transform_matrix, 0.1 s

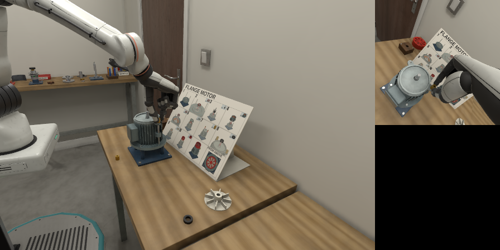R 612 -120 196, 1 1 -100, 86 50 1, 0, tips 19 50 177, 23 80 178, 9 63 99, -14 58 88, -31 58 79. Base. Camera 459 -889 512, 30 86 -41, 95 -32 3
matrix: -0.502 0.865 0.007 0.612 0.865 0.502 0.008 -0.120 0.003 0.010 -1.000 0.196; gripper: 0.000; thumb: 0.019 0.050 0.177; index: 0.023 0.080 0.178; middle: 0.009 0.063 0.099; ring: -0.014 0.058 0.088; little: -0.031 0.058 0.079
base: 0.000 0.000 0.000

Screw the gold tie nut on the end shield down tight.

matrix: -0.501 0.865 0.005 0.611 0.865 0.501 0.010 -0.118 0.006 0.009 -1.000 0.196; gripper: 0.007; thumb: 0.023 0.045 0.177; index: 0.022 0.085 0.178; little: -0.030 0.058 0.079
